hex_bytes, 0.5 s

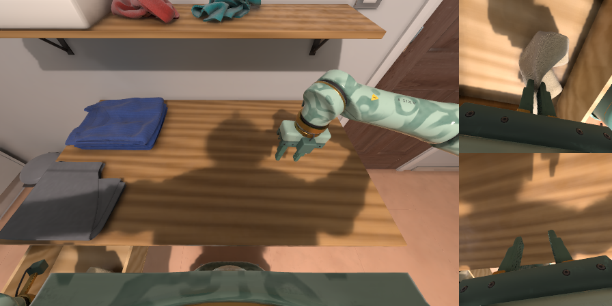R 172 404 279, -10 99 1, 99 10 1, 45. L -429 610 -74, 4 100 -1, 100 -4 2, 8. Base. Head 0 54. Camera 1327, 0 81 58, 100 0 0

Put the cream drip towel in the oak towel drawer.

80080080080080080096E8016679647A18147FFF66800800800800800
